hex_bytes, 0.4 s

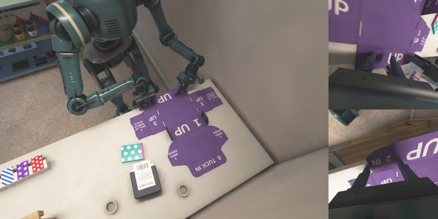R -56 897 513, 16 97 -15, 90 -8 43, 79. L 126 881 601, -39 82 -42, -76 -54 -36, 41. Base. Camera 915, 4 88 48, 100 -4 0

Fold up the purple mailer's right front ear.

7F68927A67C88038174A68008008008008008009B9800800800
